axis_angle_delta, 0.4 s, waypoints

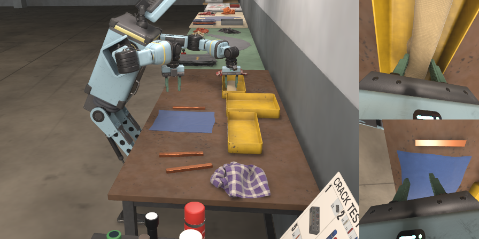R 326 -306 140, 0 -1 -100, 96 28 0, 50. L 630 146 30, 3 0 -100, -100 -1 -3, 51. Base. Camera 591 -2139 701, -12 92 -37, 99 12 -1

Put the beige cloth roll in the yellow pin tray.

right position: -0.1 0.0 0.0
left position: -0.3 -0.1 -0.1; rotation: -0.07 1.00 0.01 1.4; gripper: 4.1
